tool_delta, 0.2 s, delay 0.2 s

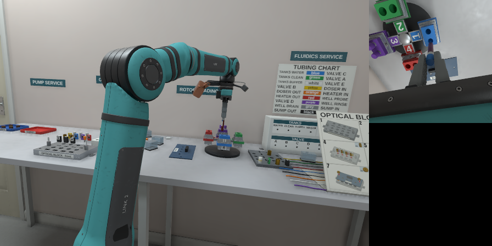R 197 100 881, -1 100 1, -15 0 -99, 14. Base. Camera 312, 1 17 99, 100 -5 0

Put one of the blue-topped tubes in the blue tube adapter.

R503500512500500500497 B500500500
